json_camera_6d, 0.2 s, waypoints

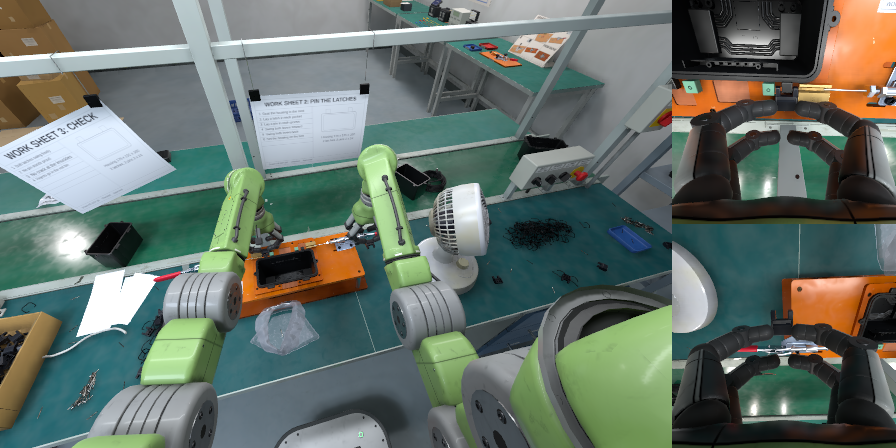R 87 38 750, -1 65 76, -97 17 -16, 16, tips 18 -17 131, 18 15 132, -18 12 130, -18 -12 130. L -223 70 835, 0 66 75, -97 19 -17, 16, tips 18 18 131, 18 -15 131, -18 -11 130, -18 12 130. Base. Head -14 49. Camera 1541, 0 -66 -75
{"right": {"position": [0.087, 0.038, 0.750], "rotation": [0.234, 0.737, -0.635, -0.972, 0.173, -0.157], "gripper": 0.016, "thumb": [0.018, -0.017, 0.131], "index": [0.018, 0.015, 0.132], "middle": [-0.018, 0.012, 0.130], "ring": [-0.018, -0.012, 0.130]}, "left": {"position": [-0.223, 0.070, 0.835], "rotation": [0.252, 0.728, -0.637, -0.968, 0.190, -0.166], "gripper": 0.016, "thumb": [0.018, 0.018, 0.131], "index": [0.018, -0.015, 0.131], "middle": [-0.018, -0.011, 0.130], "ring": [-0.018, 0.012, 0.130]}, "base": [0.000, 0.000, 0.000], "head": [-0.249, 0.850]}

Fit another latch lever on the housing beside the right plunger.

{"right": {"position": [0.087, 0.037, 0.751], "rotation": [0.228, 0.731, -0.643, -0.974, 0.170, -0.153], "gripper": 0.002, "thumb": [0.018, -0.015, 0.130], "index": [0.018, 0.011, 0.130], "middle": [-0.018, 0.012, 0.130], "ring": [-0.018, -0.012, 0.130]}, "left": {"position": [-0.223, 0.071, 0.835], "rotation": [0.252, 0.729, -0.637, -0.968, 0.190, -0.166], "gripper": 0.002, "thumb": [0.018, 0.015, 0.130], "index": [0.018, -0.013, 0.131], "middle": [-0.018, -0.010, 0.130], "ring": [-0.018, 0.011, 0.130]}, "base": [0.001, 0.001, 0.000], "head": [-0.246, 0.847]}
